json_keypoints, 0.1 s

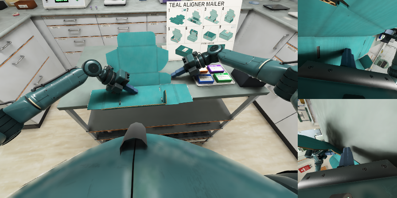R 575 -180 906, 4 82 -57, 8 -57 -82, 0. L 488 25 895, 1 -72 -70, -2 -70 72, 0. Base. Head -5 52. Camera 102 -7 1321, 62 -5 -79, -9 -100 0
{"right": {"points": [569.7, -278.0, 974.3, 574.2, -173.9, 914.0, 575.8, -185.3, 897.7]}, "left": {"points": [486.7, 111.4, 978.9, 487.9, 18.4, 902.4, 488.3, 32.4, 888.0]}, "base": [0.0, 0.0, 0.000], "head": [-0.089, 0.907]}

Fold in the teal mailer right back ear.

{"right": {"points": [569.3, -251.8, 973.4, 574.4, -147.8, 913.0, 576.1, -159.2, 896.7]}, "left": {"points": [486.2, 111.8, 964.6, 486.2, 20.9, 885.5, 486.2, 35.6, 871.3]}, "base": [0.1, 0.0, 0.000], "head": [-0.088, 0.906]}
